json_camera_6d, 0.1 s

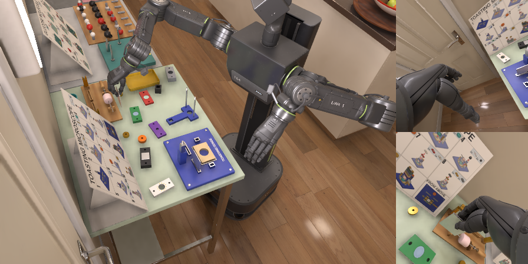R -316 -155 1291, -10 65 75, -90 27 -35, 0, tips 13 34 105, 20 46 106, 6 45 106, -9 34 49, -18 35 45. L 180 43 961, -6 64 76, 73 -49 47, 81, tips 13 10 103, 18 -89 104, 3 -90 105, -11 -90 102, -24 -88 86. Base. Camera 1046, 6 -64 -76
{"right": {"position": [-0.316, -0.155, 1.291], "rotation": [0.429, 0.710, -0.558, -0.897, 0.266, -0.352], "gripper": 0.000, "thumb": [0.013, 0.034, 0.105], "index": [0.020, 0.046, 0.106], "middle": [0.006, 0.045, 0.106], "ring": [-0.009, 0.034, 0.049], "little": [-0.018, 0.035, 0.045]}, "left": {"position": [0.180, 0.043, 0.961], "rotation": [-0.682, -0.586, 0.438, 0.729, -0.493, 0.475], "gripper": 0.081, "thumb": [0.013, 0.010, 0.103], "index": [0.018, -0.089, 0.104], "middle": [0.003, -0.090, 0.105], "ring": [-0.011, -0.090, 0.102], "little": [-0.024, -0.088, 0.086]}, "base": [0.000, 0.000, 0.000]}

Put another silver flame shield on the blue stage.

{"right": {"position": [-0.254, -0.124, 1.269], "rotation": [0.432, 0.707, -0.560, -0.897, 0.270, -0.350], "gripper": 0.000, "thumb": [0.014, 0.043, 0.103], "index": [0.019, 0.041, 0.105], "middle": [0.005, 0.040, 0.104], "ring": [-0.009, 0.034, 0.050], "little": [-0.018, 0.035, 0.044]}, "left": {"position": [0.180, 0.043, 0.961], "rotation": [-0.681, -0.586, 0.438, 0.729, -0.493, 0.475], "gripper": 0.081, "thumb": [0.013, 0.010, 0.103], "index": [0.018, -0.089, 0.104], "middle": [0.003, -0.090, 0.105], "ring": [-0.011, -0.090, 0.102], "little": [-0.024, -0.088, 0.086]}, "base": [0.000, 0.000, 0.000]}
